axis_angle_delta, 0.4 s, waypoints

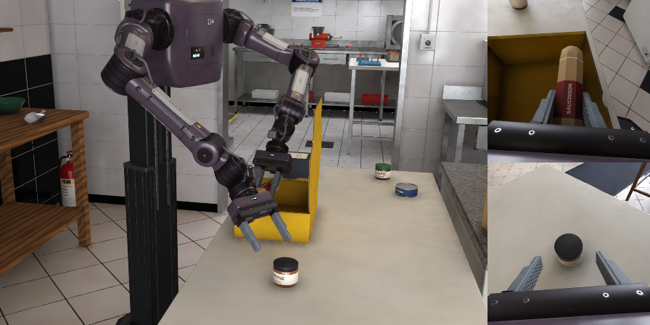R 652 -405 88, 73 -23 -64, -30 -95 0, 83. L 449 -112 95, 12 -67 -73, -98 -18 0, 39. Base. Camera 1293 -1480 627, -54 80 -27, 83 56 1

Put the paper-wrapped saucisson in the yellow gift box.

right position: 0.0 0.0 0.0; rotation: -0.15 -0.35 -0.93 0.5
left position: 0.0 0.1 -5.4; rotation: -0.23 -0.75 0.62 0.1; gripper: 3.4
base: 0.0 0.0 0.0
